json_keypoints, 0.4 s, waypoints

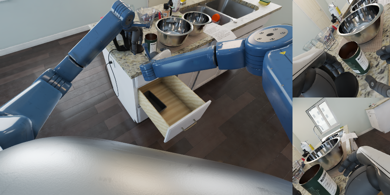R 886 104 527, 79 45 -42, 50 -87 0, 71, tips 22 20 177, 30 113 178, 6 111 178, -18 112 173, -39 113 155. L 883 225 557, 1 1 -100, -100 -1 -1, 84, tips 21 -13 177, 34 -119 178, 9 -118 178, -14 -60 80, -31 -60 72. Camera 132 16 1075, 58 11 -81, 19 -98 0
{"right": {"points": [791.2, 49.9, 578.0, 863.0, 143.2, 527.0, 908.1, 64.6, 527.3], "thumb": [21.6, 19.7, 176.9], "index": [29.6, 112.8, 178.4], "middle": [5.8, 110.5, 178.0], "ring": [-17.6, 111.9, 172.7], "little": [-39.1, 113.2, 155.1]}, "left": {"points": [881.0, 224.8, 677.3, 830.6, 225.0, 556.6, 934.6, 225.8, 558.0], "thumb": [21.0, -13.3, 176.7], "index": [33.6, -118.7, 178.2], "middle": [8.9, -118.4, 178.1], "ring": [-14.5, -60.3, 79.6], "little": [-31.3, -59.6, 72.3]}}

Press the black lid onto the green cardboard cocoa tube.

{"right": {"points": [841.4, 77.6, 570.2, 915.1, 167.3, 519.2, 956.2, 95.8, 519.4], "thumb": [21.6, 25.8, 175.9], "index": [29.6, 106.1, 177.9], "middle": [5.8, 108.2, 178.0], "ring": [-17.6, 108.5, 172.6], "little": [-38.9, 111.7, 155.0]}, "left": {"points": [902.7, 209.7, 751.8, 859.2, 215.8, 631.6, 947.6, 203.9, 632.1], "thumb": [21.6, -21.5, 176.5], "index": [33.7, -114.7, 178.0], "middle": [8.9, -115.9, 177.6], "ring": [-14.8, -60.6, 79.1], "little": [-30.6, -59.1, 72.5]}}
